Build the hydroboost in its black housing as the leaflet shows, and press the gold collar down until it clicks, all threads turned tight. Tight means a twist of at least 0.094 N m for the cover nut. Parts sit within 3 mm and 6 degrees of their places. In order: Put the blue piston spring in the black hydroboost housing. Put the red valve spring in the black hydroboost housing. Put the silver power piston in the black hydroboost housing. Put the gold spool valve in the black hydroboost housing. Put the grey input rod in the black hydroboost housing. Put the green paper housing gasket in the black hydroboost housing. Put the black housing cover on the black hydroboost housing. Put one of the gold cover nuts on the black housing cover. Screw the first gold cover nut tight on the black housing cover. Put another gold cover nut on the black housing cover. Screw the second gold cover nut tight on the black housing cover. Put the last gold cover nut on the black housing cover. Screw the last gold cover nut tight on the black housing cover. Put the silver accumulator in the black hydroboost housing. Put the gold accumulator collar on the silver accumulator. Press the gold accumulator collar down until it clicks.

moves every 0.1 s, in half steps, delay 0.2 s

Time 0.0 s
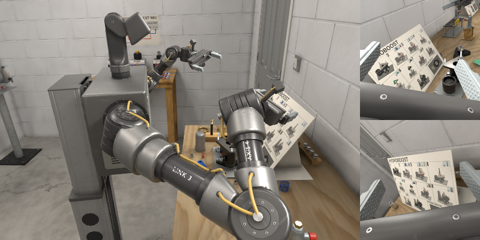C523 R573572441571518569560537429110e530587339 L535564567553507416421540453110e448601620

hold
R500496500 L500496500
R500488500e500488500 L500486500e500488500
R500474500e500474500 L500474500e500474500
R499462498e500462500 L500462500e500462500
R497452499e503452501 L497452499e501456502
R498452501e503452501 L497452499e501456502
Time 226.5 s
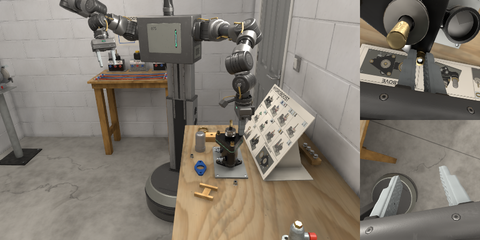C523 R407564571520590462411500453056e349488639 L557623491500600500503500600012e572529546

L500500500500500500500
L502500499500492500500
L502500499500454500500
L500500500500412500500
L501500502500388500500
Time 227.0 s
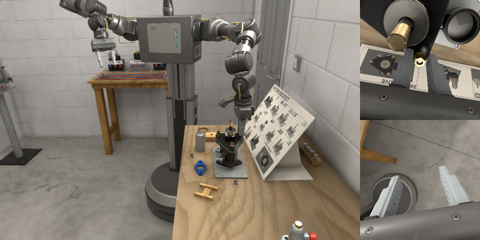C523 R407564571520590462411500453056e349488639 L557623491500600500501500600021e572529546

L500500500500384500500
L500500500500386500500
L500500500500386500500
L501500502500384500500e504510503
L500500500499386498500e500498500
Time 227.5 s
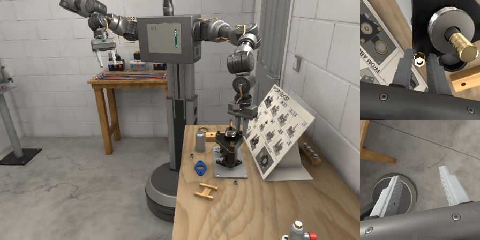C523 R407564571520590462411500453056e349488639 L557623491500600500421500561021e572534547

L498498501499384498500
L498496501498384501500e501498502
L501500502498384501500
L500502500500386500500e496500497
L501504502500384500500e500500500
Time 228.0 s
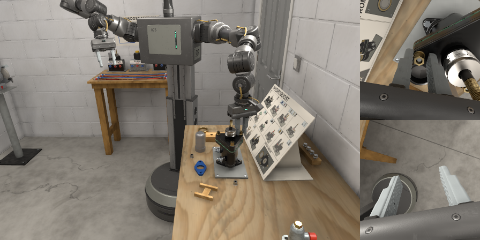C523 R407564571520590462411500453056e349488639 L557623491500600500408500461021e573535547

L499496498500386500500e498496501
L500498500500384500500e498498501
L498500501500384500500e497500499
L498498501500384500500
L500500500500384500500e497498499
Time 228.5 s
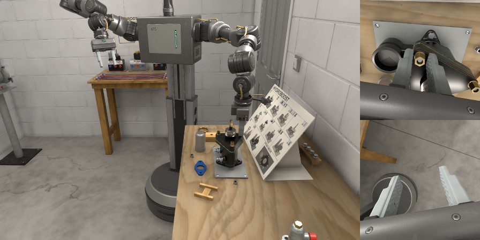C523 R407564571520590462411500453056e349488639 L557623491500600500488500401021e573535547

L503502501500386500500
L500498500500392500500e500496500
L501500502500430500500
hold
hold
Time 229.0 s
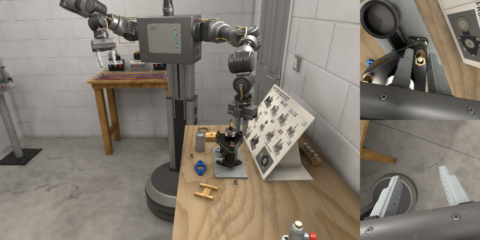C523 R407564571520590462412500453056e349488639 L557623491500600500578500438021e573535547

L500500500500500500479
hold
hold
hold
L498500501500508500500
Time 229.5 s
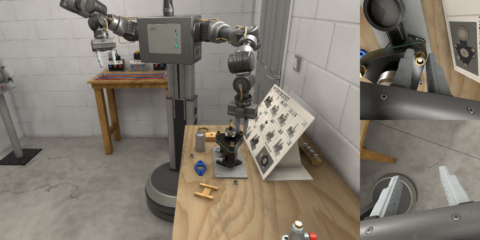C523 R407564571520590462411500453056e349488639 L557623491500600500585500448013e573535547

L498500501500546500500
L498500501500590500500
L498500501500612500500
L498500501500614500500e497478499
L500500500500616500500
